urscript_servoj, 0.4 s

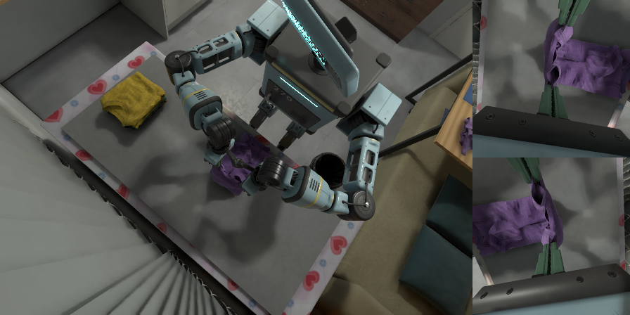R joints 103 26 -73 100 84 -95 -19, 497 -66 168, 12 16 -98, 99 1 13, 2. L joints 107 27 -79 101 87 -89 -17, 494 61 170, 13 -17 -98, -99 0 -13, 3. Torso joints 472. Base. Camera 744 37 1086, -32 -7 -95, -62 77 16
servoj([1.7955, 0.4546, -1.2756, 1.7409, 1.4618, -1.6496, -0.3364]) # right
rq_move(249) # right
servoj([1.8723, 0.4715, -1.3738, 1.7601, 1.5142, -1.5615, -0.3016]) # left
rq_move(249) # left
set_torso([0.472])
set_base([0.000, 0.000, 0.0000])

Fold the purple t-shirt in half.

servoj([1.7938, 0.4512, -1.2779, 1.7271, 1.4577, -1.6457, -0.3471]) # right
rq_move(254) # right
servoj([1.8699, 0.4677, -1.3761, 1.7458, 1.5112, -1.5583, -0.3123]) # left
rq_move(255) # left
set_base([-0.079, 0.000, 0.0000])
